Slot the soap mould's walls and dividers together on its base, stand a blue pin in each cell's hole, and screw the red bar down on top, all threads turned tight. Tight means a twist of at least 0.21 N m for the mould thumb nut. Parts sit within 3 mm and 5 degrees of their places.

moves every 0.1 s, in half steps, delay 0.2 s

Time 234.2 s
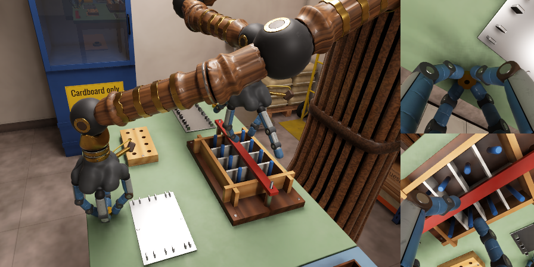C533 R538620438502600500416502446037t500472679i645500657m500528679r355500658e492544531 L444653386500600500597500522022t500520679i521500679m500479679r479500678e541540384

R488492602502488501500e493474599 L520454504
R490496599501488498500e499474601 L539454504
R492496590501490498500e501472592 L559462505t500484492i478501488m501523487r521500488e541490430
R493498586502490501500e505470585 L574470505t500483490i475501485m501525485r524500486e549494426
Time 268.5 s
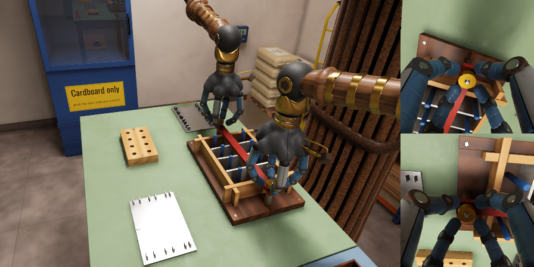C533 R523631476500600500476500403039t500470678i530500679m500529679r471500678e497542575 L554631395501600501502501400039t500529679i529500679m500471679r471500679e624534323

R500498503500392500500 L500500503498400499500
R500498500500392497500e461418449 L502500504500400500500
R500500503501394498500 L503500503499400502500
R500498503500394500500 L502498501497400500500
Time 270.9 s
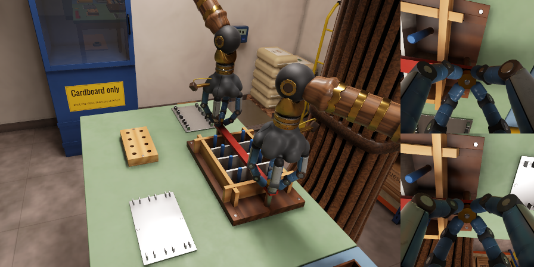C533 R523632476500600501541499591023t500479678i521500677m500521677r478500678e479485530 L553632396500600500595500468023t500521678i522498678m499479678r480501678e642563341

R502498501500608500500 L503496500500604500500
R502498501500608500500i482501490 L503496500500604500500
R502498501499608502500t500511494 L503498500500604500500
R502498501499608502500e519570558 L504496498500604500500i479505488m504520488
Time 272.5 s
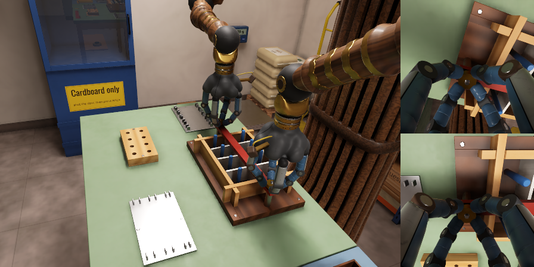C533 R523632476501600500452500412022t500479677i521500677m500520677r479500677e504550578 L554632396500600500402500519023t500522678i522500678m500479678r479500678e590497323

R503498500500604500500 L501496498500598500500
R503498503500602500500e571572499 L501496498500598500500e441448539
R503498503502600501500 L501496498498578499500e465470523
R504498501502604501500m498480488r519500490 L501496498498538499500
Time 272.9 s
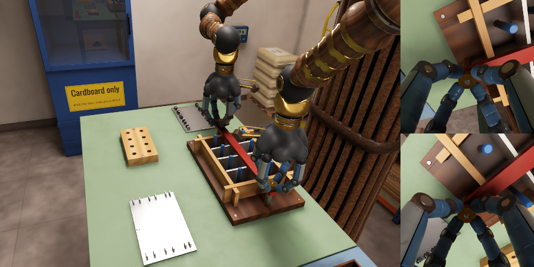C533 R523632476501600499405500470022t500478677i520500677m500520677r479499677e516564580 L554632396500600500438500578023t500522678i522500678m500479678r479500678e576484330

R504498501502606501500 L501496498500510500500
R504498501502608501500
R504498501502608501500
R504498501500608500500 Lm504519490
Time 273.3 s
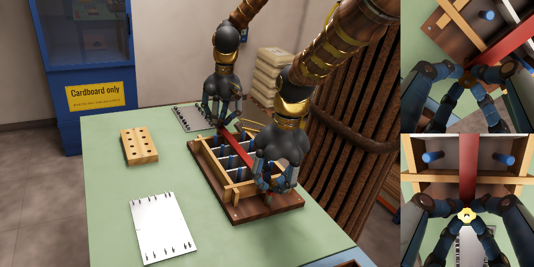C533 R523632476500600500412500548022t500478677i521500677m500520677r479499678e535579578 L554632396500600500460500592023t500522678i522500678m500479677r479500678e572481332

R503498500502604501500e584552456
R504498498502600501500
R504496498502586501500e552528463
R504496498500550503500
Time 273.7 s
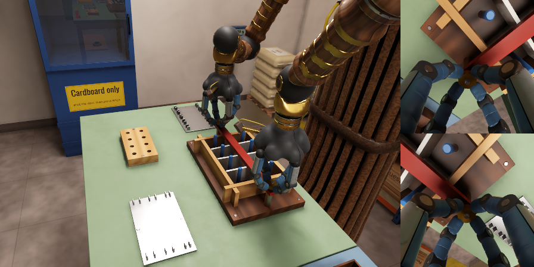C533 R523632476501600500475500597022t500478677i520500677m499520677r479499678e556593570 L554632396500600500460500592023t500522678i522500678m501480678r479500678e572481332

hold
hold
Rt500511495i483501491m499481489r518500490 Li479503488m503518489r517497490
Rt500505498i492500496m500491496r509500496 L500494500t500494497i490502495m502509496r509499496
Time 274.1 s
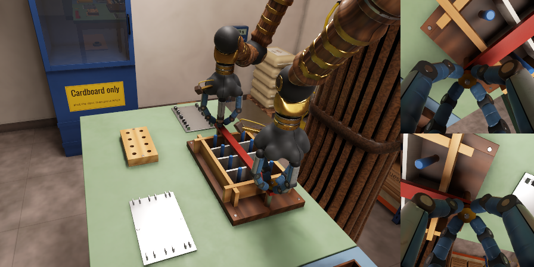C533 R523632476500600500507500600022t500478677i520500677m499520677r479499678e563596566 L554632396500600500460500592023t500522678i522500678m501480678r479500678e572481332

R503494500t500500499i500500501m500500501r500501500e490498499 Lt500501500i500500501m500500501r501500500
R503494500t500499500i501500500m500501500r499500500e487498500 L502492501i501500500m500499500r499500500
R503494500500490500500t500498499i501500499m500501499r499500499e486496501 L502492501500494500500t500501499i501500499m500498499r499499499
R503496500500452500500t500498500i502500499m500501499r498500500e460482516 L502494501500458500500t500501499i502500499m500498499r498500499
R502498501500412500500t500497500i503500499m500502499r497500500 L502496501500420500500t500503499i503500499m500497499r497500499
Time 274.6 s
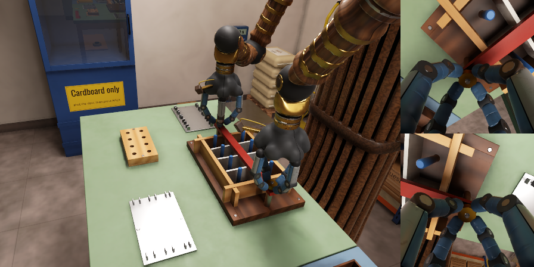C533 R523631476499600500506500600026t500477677i522500678m500522679r477499679e562596566 L554631395500600500460500592027t500524679i524500679m501478679r478500679e572480332

R502500501498394499500t500498500m500502499r497500500 L502498501500402500500t500504500i504500500m500496500r497501499
R502500501498392499500e403444541 L502500501499398502500t500502500m500497500e575572461
R502500501498392499500 L503500503499398502500t500501501m500496501r497500501
R500498503498390499500t500499501i502500501m500502501r498500501 L503500503499400502500i501500501
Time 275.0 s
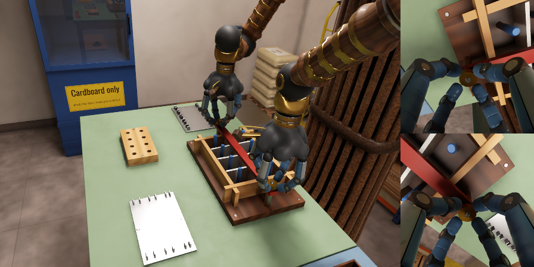C533 R523631476499600500452499588031t500475677i525500677m499525678r475499678e549589573 L553631395501600500420500560032t500527678i526501678m501475678r475500677e582488326

R502498504498390499500t500498501i503500501m501503501 L502498501500400500500t500501501i501500501m499498501r498500502
R502500504500392497500t500498501r498501500e406420515 L500498503500398500500t500501500m499498501r498500501
R502500501500392497500t500498501i502500501m501502501r498501500 L502500504499398502500
R500498503500392497500 L503500503497400500500
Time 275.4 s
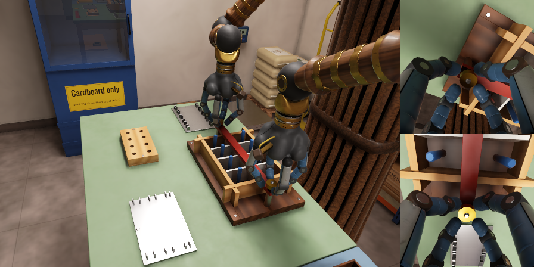C533 R523631476499600500403499524034t500473678i527500678m499526678r473499679e528575579 L554631395500600501401501487037t500528679i529501679m501472678r472500678e599504320

R502498504498392499500i501500501m500501501 L502500501498400499500
R500498503498390499500t500499500e424412488 L500500503500400500500e565582513
R500500503500392497500 L502498504499400502500
R500500503500392497500 L503498503497400500500
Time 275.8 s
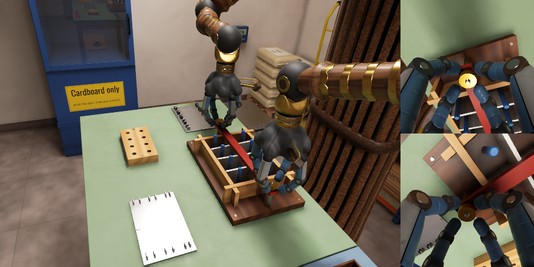C533 R523631476499600500417499444038t500472679i529500679m500529679r471500678e509557579 L554631395501600500439501421039t500529679i529501679m500471679r471500679e613521320

R502498504500392497500 L502500501497400500500
R500498503498392499500e446414465 L500500503499398502500
R502498501498392499500 L502500504500398500500
R502498501500392500500 L502498501500400500500
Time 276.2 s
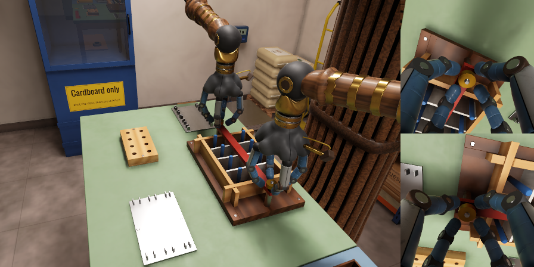C533 R523631476500600500486500401039t500471679i529500679m500529679r471500678e495538573 L554631395500600500512500401039t500529679i529501679m500471679r471500679e627539325

R500498503500392500500 L502500501498400499500
R500498503501392498500e466418448 L502500501497400500500e540584565
R500498503501392498500 L502500504497400500500
R502498501498392499500e476422441 L502498504500398500500
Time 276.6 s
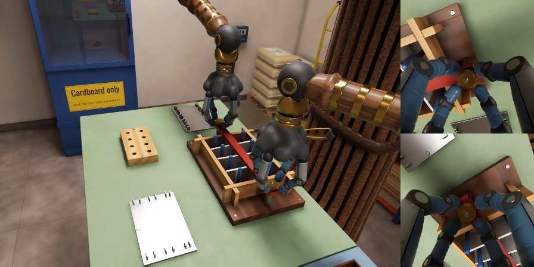C533 R523631476499600500564500423039t500471679i529500679m500529679r471500678e485520564 L554631395500600501578500438039t500529679i529501679m500471679r471500679e639556335

R502498504498392499500 L502498501500398500500
R500498503500392500500 L502500501497400500500
R502498501500392500500 L502500504498400499500
R502498501501392498500 L502500504498406499500t500498500i497499500m500503500r503500500
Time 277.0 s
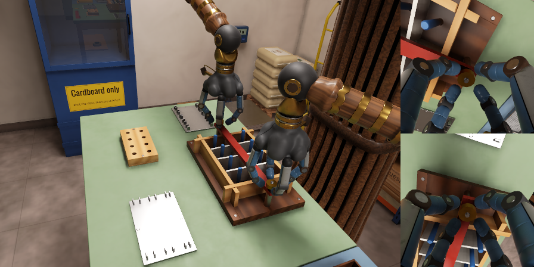C533 R523631476500600500600500496039t500471679i529500679m500529679r471500678e479503551 L554631395500600501599500511039t500529679i529501679m500471679r471500679e648574352

R500498503501394498500e500430422 L500502503497442500500t500492500i494499500m500509500r509500500
R500498503500394500500 L502504501t500490500m500506500r505500500e496504505
R502498501500392500500 L502504501t500495500i494500500m500506500r506500500e493492486
R502500501500400500500t500502500i497500500m500497500r502500500 Lt500499499i497500499m500502499e494494492
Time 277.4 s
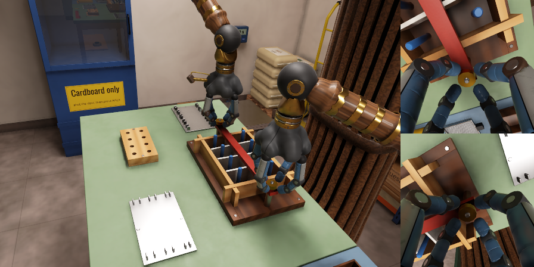C533 R523631476500600500571500571039t500471679i529500679m500529679r471500678e478488535 L553631395500600500573500568034t500527679i527500679m500473679r473500679e652585368

R502502501500438500500t500508500i491500500m500494500r508500500e508474460 Lt500490494i485500492m500516492r516500492
R502504501t500510500i495500500r510500500e500504497 L502500501500508500500t500479488i472500482m500529482r528500482
R502504504500498500500t500505500i494500499m500494499r505500500e497510510 L502498501500544500500t500473483i464500474m500536475r535500474
Rt500504500i495500500m500494500r505500500e499506504 L502498501500582500500t500473483i462500473m500536474r536500474
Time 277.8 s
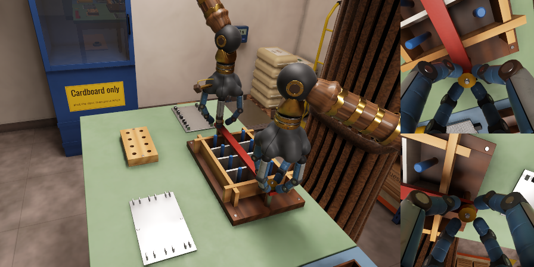C533 R523631476499600500510500599034t500473679i527500679m500527679r473500679e480478522 L553632395500600500573500569025t500523679i523500679m500479679r479500679e651584366

Rt500508495i486500493m500487493r512500493 L502498501500600500500t500476485i466500477m500534477r532501478
R502500501500506500500t500517489i475500485m500476485r525500484e497510513 L502496501500600500500t500473482i462500472m500538472r536501473
R502500501500534500500t500519488i473500482m500473482r528500482e491530545 L503496503500590500500i461500472m499538472
R500498503500564500500t500514493i479500488m500480488r521500488 L503496503500580500500
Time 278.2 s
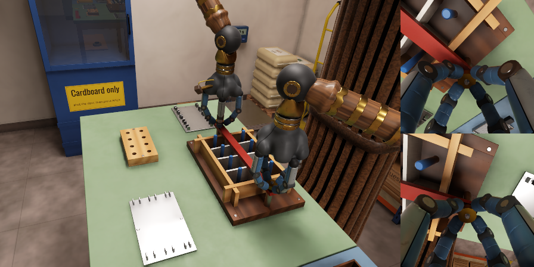C533 R523632476499600500509500600024t500479679i521500680m500522680r478500679e480479523 L553632395500600500597500524021t500521678i522500678m501480678r481499678e648574353

R502498504500580500500t500517490i474499483m500474483r526500483 L503496503500578500500t500473482i461500471m499539471r537502473
R503498503499592502500t500521487i469499479m500469479r531500479 L504496501500588500500
R503498503499604502500t500523485i466500477m500466477r534500476 L504496501501598498500
R502498501500608500500 L504496501501602498500
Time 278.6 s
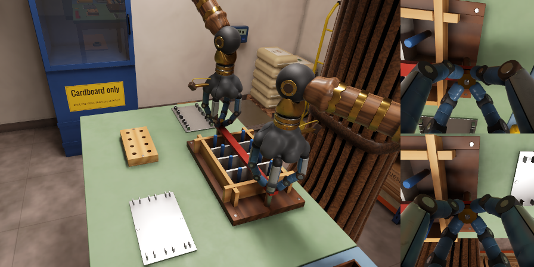C533 R523632476500600501548499588022t500480678i520500678m500521678r479500678e478488534 L553632395500600500592500461021t500520678i521500678m500480678r481499677e641561339

R502496501500608500500m499467477 L504496501500604500500i460501471m500540470r538502472
R503496503499608502500i466499476 L504496501500604500500
R503496503499608502500e520568561 L504496501500602500500e442420467
R503496503500608500500 L506496500500602500500
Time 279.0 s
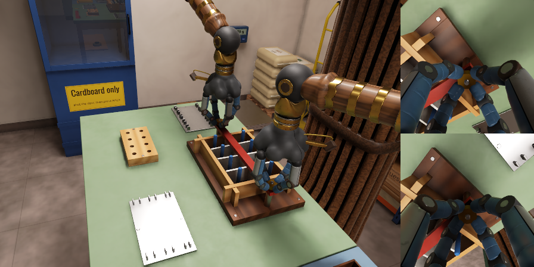C533 R523632476500600501597499525021t500481677i520500678m500521678r480500678e479504550 L553632396500600500540500408021t500520678i521500678m500480678r481499677e629543327

R503496500500608500500t500523485m500466476r535499475 L506496500500604500500
R503496500499608502500 L504496498500604500500
R503496500499608502500 L504496498498602499500
R503496500500608500500e542576540 L504496498498602499500e430424499
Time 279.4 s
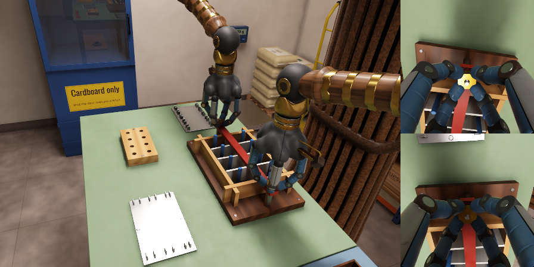C533 R523632476501600501584500445021t500480678i520500678m500521678r480500678e485520563 L553632396499600500464500407021t500520678i521500678m500480678r480500678e616525321

R503496500500608500500 L504496498501602498500
R503496500500608503500 L504496498501602498500
R503496500500606503500i465500475m499466477 L504496498500600500500
R503496500500596500500e551570520 L503494497500590500500
